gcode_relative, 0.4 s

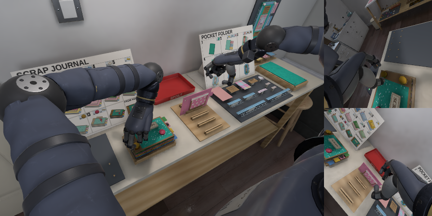R 470 -275 219, 1 0 -100, 94 35 1, 23, tips 16 20 107, 17 74 107, 6 44 74, -10 40 66, -22 39 59. L 444 85 114, 1 0 -100, 66 -75 0, 37, tips 15 -21 124, 23 -73 126, 6 -73 125, -10 -40 66, -22 -39 60. Base. Camera 106 206 598, 61 -39 -69, -50 -86 6

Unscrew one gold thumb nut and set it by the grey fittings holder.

T1 G91 G1 X0.0 Y0.0 Z0.0 A0.0 B0.0 C0.0 S23.4
T2 G91 G1 X-0.4 Y0.7 Z-14.7 A0.0 B0.1 C-10.4 S37.9
